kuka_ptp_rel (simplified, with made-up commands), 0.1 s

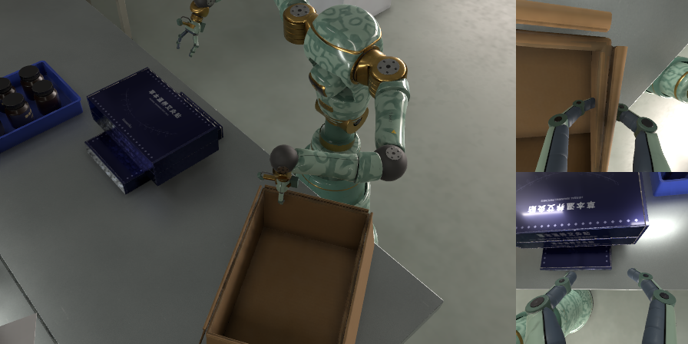R joints 89 118 -82 120 -83 56 -91, 293 -428 215, 57 7 -82, 4 -100 -6, 52, tips 0 -32 96, 0 31 97. L joints 84 47 -76 94 -90 97 -101, 420 177 151, -12 -7 -99, -84 -53 14, 8, tips 0 9 96, 0 -10 96. Torso joints 334. Camera 1057 797 1261, -44 -49 -75, -76 65 1

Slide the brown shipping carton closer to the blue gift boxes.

R: GRIP(52.5)
L: PTP_REL {A1 -0.04, A2 0.08, A3 0.04, A4 0.74, A5 0.07, A6 0.00, A7 0.66}
L: GRIP(0.0)
L: SET_thumb({thumb_x 0.0, thumb_y -1.8, thumb_z -1.5})
L: SET_index({index_x 0.0, index_y 1.5, index_z -1.2})
